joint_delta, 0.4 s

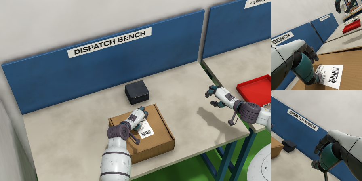R joints 40 63 -38 125 7 -46 62, 694 -266 1113, 61 9 -79, 78 12 61, 25, tips 22 35 153, 30 80 154, 6 81 155. L joints 52 34 -39 86 83 -45 -37, 805 94 998, 27 -38 -89, -51 72 -46, 49, tips 20 -24 153, 30 -93 155, 6 -93 155. Torso joints 550. Base. Camera -230 619 2610, 59 -28 -76, -45 -89 -2

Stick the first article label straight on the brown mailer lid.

R501499500500500499499501t500500501 L459536507577480512543505t502505501i500499500 B500500500
